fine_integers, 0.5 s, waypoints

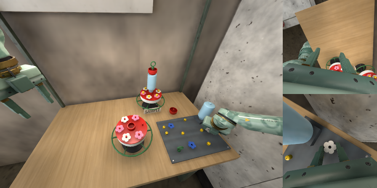R 480 -411 17, 31 -22 -92, -57 -82 0, 37. L 379 339 317, 1 0 -100, 95 -32 1, 60. Base. Head 0 38. Camera 160 0 540, 79 0 -61, 0 -100 0
47965,-41141,1707,28324,-8868,5636,3680,37851,33935,31688,25411,18337,144,5965,0,0,0,-2,6612

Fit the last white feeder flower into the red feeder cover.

47583,-37396,8320,27815,-9938,5606,0,37856,33935,31689,25411,18337,142,5965,20,10,-2,-27,6610
